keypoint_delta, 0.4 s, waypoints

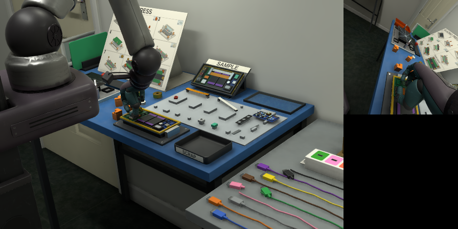R -171 585 1280, -6 100 3, -42 -5 91, 7, tips 17 31 106, 18 63 108, 7 44 74, -10 40 66, -21 39 59. Base. Camera 617, -3 42 91, 100 8 0

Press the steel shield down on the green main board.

R499503501499500503503500495t500500500i500500500m500500500r500500499l500500499
